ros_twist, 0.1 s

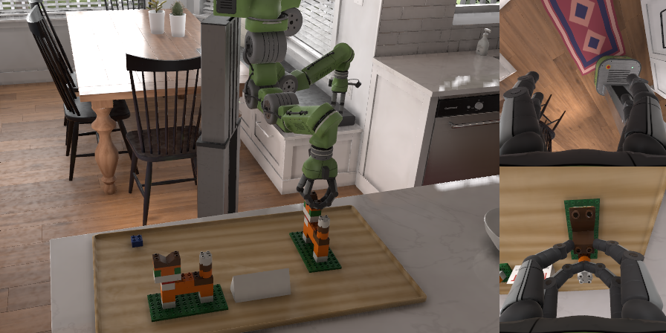R 314 -593 163, 1 -1 -100, 92 40 0, 24, tips 18 -18 146, 18 22 146, -18 6 141, -18 -3 140. L 316 398 72, 0 0 -100, 0 -100 0, 126, tips 18 74 147, 18 -74 147, -18 -74 147, -18 74 147. Base. Camera 379 -1985 982, -16 87 -46, 98 20 3

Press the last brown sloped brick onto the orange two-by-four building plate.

right_twist: {linear: {x: -0.007, y: -0.006, z: 0.019}, angular: {x: 0.00, y: 0.00, z: 0.00}}
right_gripper: {position: 0.010}
right_thumb: {thumb_x: 0.000, thumb_y: 0.000, thumb_z: 0.000}
right_index: {index_x: 0.000, index_y: 0.000, index_z: 0.000}
right_middle: {middle_x: 0.000, middle_y: 0.000, middle_z: 0.000}
right_ring: {ring_x: 0.000, ring_y: 0.000, ring_z: 0.000}
left_twist: {linear: {x: 0.001, y: -0.003, z: 0.001}, angular: {x: 0.00, y: 0.00, z: 0.00}}
left_gripper: {position: 0.126}
left_thumb: {thumb_x: 0.000, thumb_y: 0.000, thumb_z: 0.000}
left_index: {index_x: 0.000, index_y: 0.000, index_z: 0.000}
left_middle: {middle_x: 0.000, middle_y: 0.000, middle_z: 0.000}
left_ring: {ring_x: 0.000, ring_y: 0.000, ring_z: 0.000}
cmd_vel: {linear: {x: 0.000, y: 0.000}, angular: {z: 0.00}}
